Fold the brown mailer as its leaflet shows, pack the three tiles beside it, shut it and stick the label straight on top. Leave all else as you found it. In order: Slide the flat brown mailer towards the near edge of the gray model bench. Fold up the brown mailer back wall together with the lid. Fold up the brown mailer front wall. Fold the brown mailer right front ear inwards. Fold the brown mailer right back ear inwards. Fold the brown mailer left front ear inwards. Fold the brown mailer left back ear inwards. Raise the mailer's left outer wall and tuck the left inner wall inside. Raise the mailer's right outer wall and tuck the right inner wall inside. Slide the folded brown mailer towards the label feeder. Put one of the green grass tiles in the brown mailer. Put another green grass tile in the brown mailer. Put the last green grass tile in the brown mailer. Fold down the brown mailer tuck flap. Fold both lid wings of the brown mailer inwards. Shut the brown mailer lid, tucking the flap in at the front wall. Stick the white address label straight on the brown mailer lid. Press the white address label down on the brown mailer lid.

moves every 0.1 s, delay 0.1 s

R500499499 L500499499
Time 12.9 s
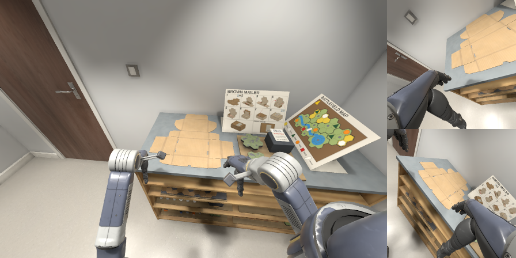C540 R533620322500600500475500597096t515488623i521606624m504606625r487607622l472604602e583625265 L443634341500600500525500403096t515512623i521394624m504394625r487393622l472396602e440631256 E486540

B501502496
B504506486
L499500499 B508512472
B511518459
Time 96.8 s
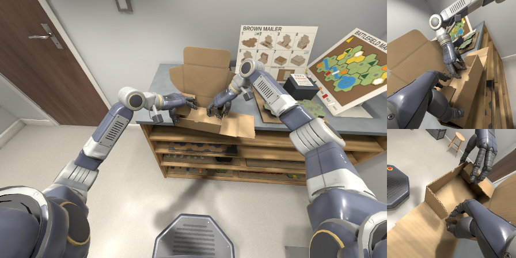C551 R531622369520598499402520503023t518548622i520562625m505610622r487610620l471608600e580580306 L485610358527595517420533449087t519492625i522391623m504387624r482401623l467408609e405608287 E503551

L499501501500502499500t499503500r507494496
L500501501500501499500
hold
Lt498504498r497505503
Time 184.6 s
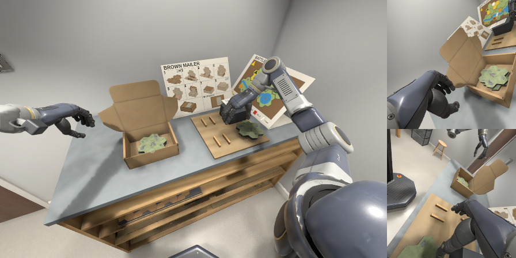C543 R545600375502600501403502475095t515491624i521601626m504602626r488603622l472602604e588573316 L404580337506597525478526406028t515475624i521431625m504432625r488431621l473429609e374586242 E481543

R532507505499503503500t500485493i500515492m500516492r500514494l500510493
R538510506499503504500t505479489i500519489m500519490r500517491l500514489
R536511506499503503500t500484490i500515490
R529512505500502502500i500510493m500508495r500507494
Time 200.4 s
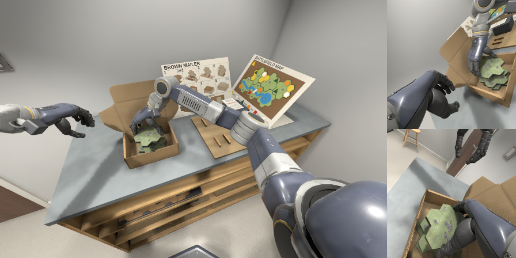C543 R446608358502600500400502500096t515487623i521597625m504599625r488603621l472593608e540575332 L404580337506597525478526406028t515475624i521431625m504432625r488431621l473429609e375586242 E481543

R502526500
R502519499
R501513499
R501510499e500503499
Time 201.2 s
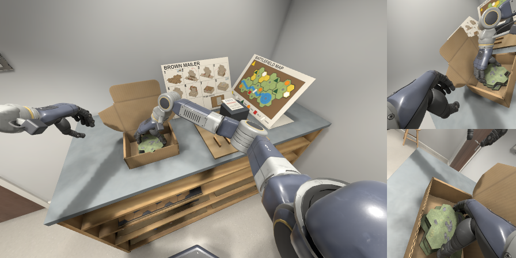C543 R447620358502600500400502500096t515487623i521597625m504599625r488603621l472593608e541582330 L404580337506597525478526406028t515475624i521431625m504432625r488431621l473429609e375586242 E481543

hold
Rt500503501i500499500m500498500
Rt500501500m500499500
Rt500499500i500501500m500501500r500501500l500501500
Rt500497498i500502500m500502500r500503500
Rt500496498i500504500m500504500r500504500l500503499
Rt500495497m500505500r500505499l500504498
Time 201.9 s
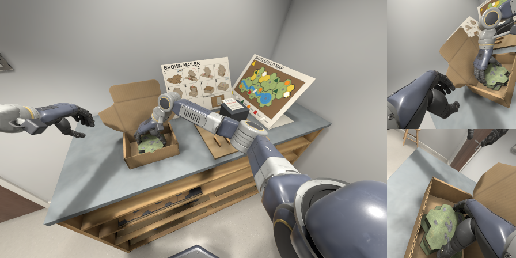C543 R447621358502600500400502500096t515485622i521599625m504600625r488606621l472594608e541582330 L404580337506597525478526406028t515475624i521431625m504432625r488431621l473429609e375586242 E481543

Rt500491495i500516494m500516495r500509495l500512493
Rt497493496i500514494m500517494l501515491
Rt500498499m500512495r500506496
Rt502501500m500502498
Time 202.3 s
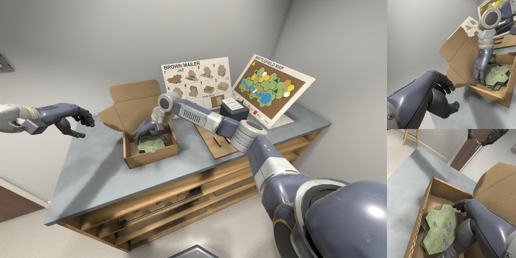C543 R447621358502600500400502500096t514477617i521613620m504616620r487614617l473605602e541582330 L404580337506597525478526406028t515475624i521431625m504432625r488431621l473429609e375586242 E481543

Rm500498500
Rl499503497
Rt501500500
Rt499500500l499503497
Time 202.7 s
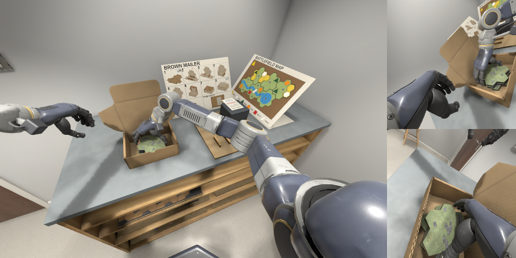C543 R447621358503600500400503500096t517479618i521615619m504616620r487616616l473609599e541582330 L404580337506597525478526406028t515475624i521431625m504432625r488431621l473429609e375586242 E481543

hold
R501498499
hold
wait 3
R501497500
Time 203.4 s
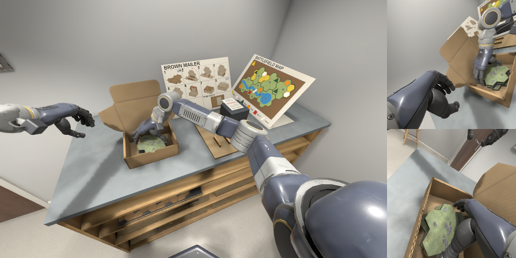C543 R447620358502600500400502500096t516479618i521615619m504616620r487616616l473609599e541582330 L404580337506597525478526406028t515475624i521431625m504432625r488431621l473429609e375586242 E481543

R501488500
R502476499
R505467498
R510465497500499502500
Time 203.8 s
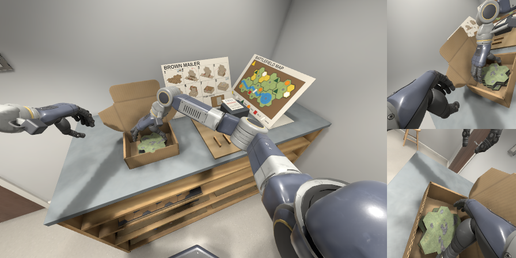C543 R447613358502600500400502500096t516479618i521615619m504616620r487616616l473609599e541580331 L404580337506597525478526406028t515475624i521431625m504432625r488431621l473429609e375586242 E481543

R523474496499495507500e523500499
R537486494498491513500e539516493
R545494493498490516500
R548497493498490516500
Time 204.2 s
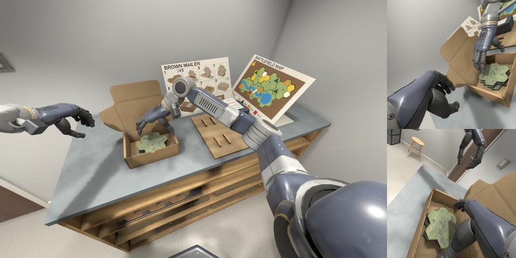C543 R458604356489599498401489491096t516479618i521615619m504616620r487616616l473609599e551580330 L404580337506597525478526406028t515475624i521431625m504432625r488431621l473429609e375586242 E481543

R548498492497490516500
R544499492498490515500
R527500495499494509500
hold
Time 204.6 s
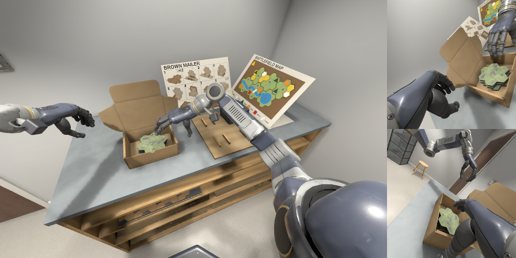C543 R476603353467594493408466478096t516479618i521615619m504616620r487616616l473609599e567595320 L404580337506597525478526406028t515475624i521431625m504432625r488431621l473429609e374586242 E481543

R500501499
hold
hold
hold
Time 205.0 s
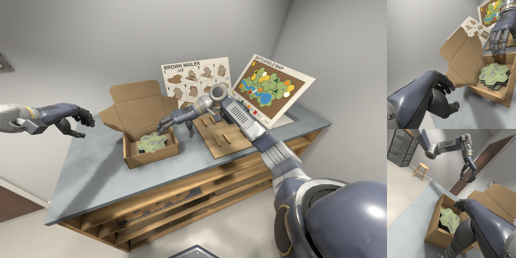C543 R477603353467594492409466478096t516479618i521615619m504616620r487616616l473609599e568596319 L404580337506597525478526406028t515475624i521431625m504432625r488431621l473429609e375586242 E481543

R499514501t500504503i500495503m500496503r500496502l499493505e499502499 L503486512500492500500
R497528503t499511506i500487507m500488506r500489505l499487508 L504473526499484500500
R498532505r500489505 L506469532498482500500
R498528505t500513504i500487504m500488503r500490503l500490505 L506470533499482500500
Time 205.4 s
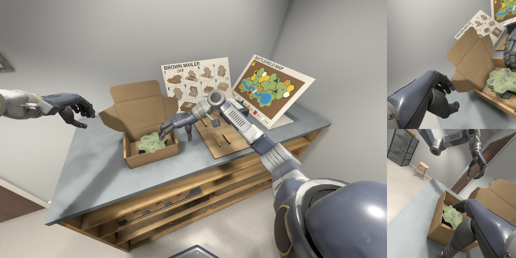C543 R476611354467594492409466478096t515484622i521608623m504609624r487609619l472599605e568598318 L404573344502597524493525403028t515475624i521431625m504432625r488431621l473429609e375579248 E481543

R499515502t500512502i500491501m500489501r500491501l500489503 L506470531499481500500
R500504499500499500500i500487500m500488500r500487500l500489502 L509472530499482500500
Rt500503500i500489500m500488500r500487500l500489501 L517480529500487501500e521469532
Rt500505500i500489500m500489500r500487500l500488500 L526489527500492501500
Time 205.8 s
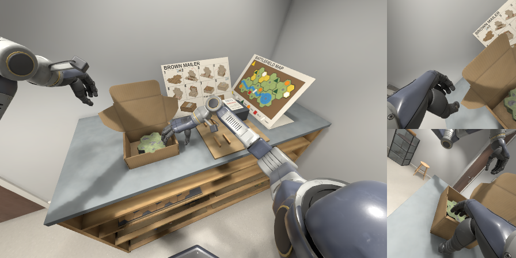C543 R476617355467594491409466477080t515498625i521592625m504594625r488595621l472585609e566602316 L408561358496597522519522404028t515475624i521431625m504432625r488431621l473429609e380563264 E481543

Rt500511500i500488500m500488500r500487500l500494500 L533497524
Rt500511500i500489500m500488500r500487500l500495500 L537503521
Rt500510500i500489500m500488500r500488500l500497500 L536505517
Rt500510500i500495500m500493500r500495500 L533505513e520496517
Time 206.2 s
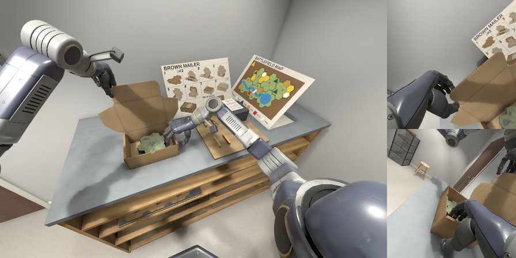C543 R475618355467594491409466477056t515508625i521578626m504580626r488579621l472577609e566602316 L422561369494598521524522405028t515475624i521431625m504432625r488431621l473429609e391557276 E481543

Rt500511500i500494500m500495500r500495500 L531505512e519495515
Rt500511500m500496500r500497500 L528504511
R500499499t500502499i500495499 L517503506
Rt500502500i500499500
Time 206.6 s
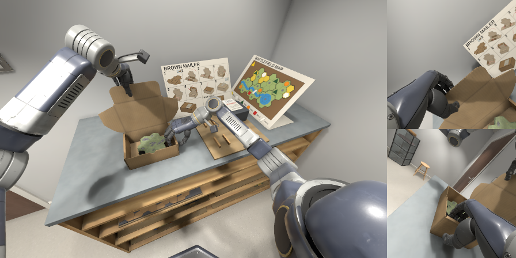C543 R475618355467594491409466477037t515520625i521571626m504572626r488573621l472574609e566602316 L435563375494597522523522405028t515475624i521431625m504432625r488431621l473429609e399555283 E481543

Rt500502500
L499499498
hold
hold
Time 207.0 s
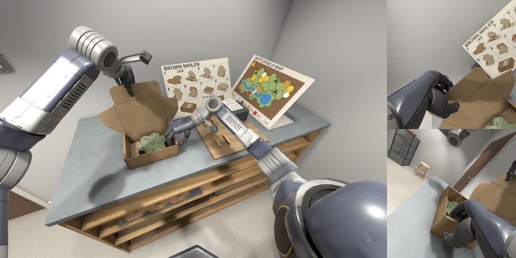C543 R475618355467594491409466477034t515522625i521571626m504571626r488572621l472574609e566602316 L435564375494597522523523405028t515475624i521431625m504432625r488431621l473429609e400555284 E481543

hold
hold
R499499499
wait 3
Rt500505500i500494500m500495500r500496500l500495500 Lt500495500i500505500m500504500r500505500l500505500
hold
Rt500505500i500494500m500494500r500496500l500495500 Li500505500m500504500r500505500l500505500
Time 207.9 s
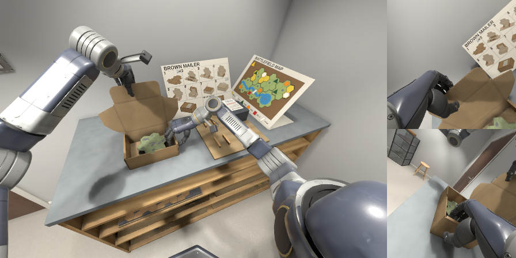C543 R475618355467594491409466477029t515524625i521568626m504569626r488570621l472572609e566602316 L435564375494597522523523405024t515473624i521434625m504434625r488434622l473431609e400555284 E481543

Rt500505500i500494500m500494500r500496500l500495500 Lt500496500i500505500m500504500r500505500l500505500
Rt500505500i500494500m500494500r500496500l500495500 Lt500497500i500505500m500504500r500505500l500505500
Rt500505500i500494500m500494500r500496500l501495500 Lt500497500i500505500m500504500r500505500l500505500
Rt500505500i500494500m500494500r500496500l501494500 Lt500496500i500506500m500504500r500505500l500505500
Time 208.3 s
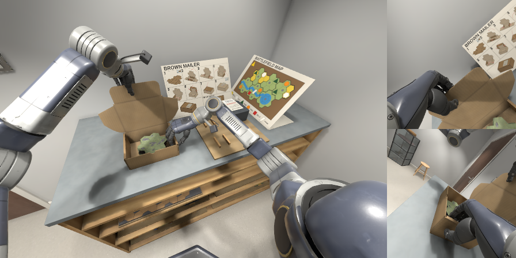C543 R475618355467594491409466477016t515530625i521561626m504562626r488565621l472566609e566602316 L435564375494597522523523405013t515468624i521440626m504439625r488440622l472438609e400555284 E481543

Rt499500500i500494500m500494500r500496500l501500500 Lt500496500i500506500m500504500r500505500l500505500
Ri500493500m500494500r500496500 Lt500496500i500506500m500504500r500505500l500505500
R500500499i500494499m500494499r500496500 Lt500496500i500506499m500504500r500505500l500505500
Rt500507499i500497499m500498499r500491500l500499500 Lt500496500m500504500r500504500l500504500
